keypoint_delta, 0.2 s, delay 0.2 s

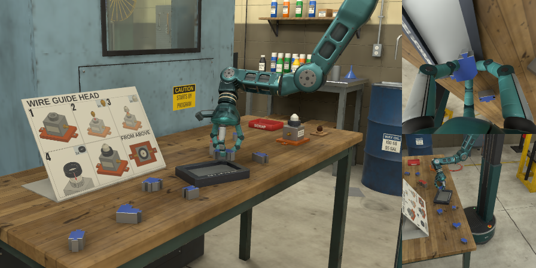R 87 391 1407, 0 100 0, 27 0 96, 33, tips 0 -27 152, 20 11 151, -22 12 151. Base. Camera 460, 0 23 97, 100 -2 0

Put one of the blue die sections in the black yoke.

R494506494503499513493500485t500534480i463479471m537477472
